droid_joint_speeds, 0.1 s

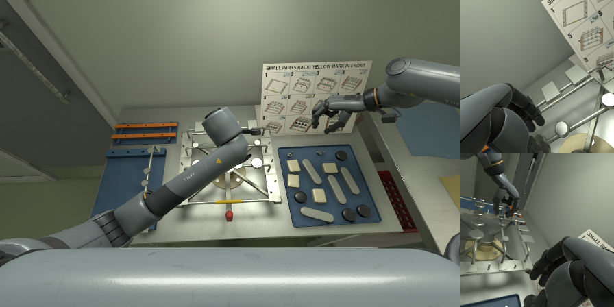R joints 58 86 -79 97 142 -43 -57, 520 -299 229, -14 22 -97, 58 81 10, 22, tips 17 27 124, 25 66 125, 6 66 124, -13 40 67. L joints 17 14 -49 106 -8 -90 63, 503 18 181, -5 0 -100, -99 -14 5, 24, tips 17 -27 124, 25 -67 125, 6 -68 124, -13 -40 65. Torso joints 869. Base. Head 0 60. Camera 117 -1 753, 50 0 -87, 0 -100 0

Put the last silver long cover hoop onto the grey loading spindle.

[0.00, 0.01, 0.00, 0.01, 0.00, 0.01, 0.01, 0.77, 0.000, 0.000, 0.000, 0.000, 0.000, 0.000, 0.000, 0.000, 0.000, 0.000, 0.000, 0.000, -0.36, 0.02, 0.20, 0.31, -0.42, -0.48, 0.51, 0.75, 0.000, 0.000, 0.000, 0.000, 0.000, 0.000, 0.000, 0.000, 0.000, 0.000, 0.000, 0.000, 0.000, 0.000, 0.000, 0.00, 0.00, 0.00]
